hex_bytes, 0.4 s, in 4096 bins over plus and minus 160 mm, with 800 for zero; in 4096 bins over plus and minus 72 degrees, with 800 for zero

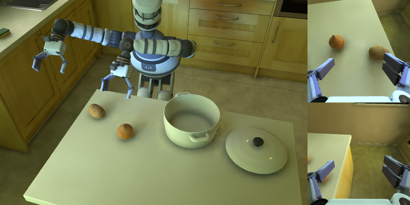R -497 726 1039, -18 56 -81, -98 0 21, 120. L -195 820 975, -26 81 -52, -89 0 46, 120. Camera 945, -2 67 75, 100 2 0

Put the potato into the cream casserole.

80080080080080080000081AB658C77AB7C587D000
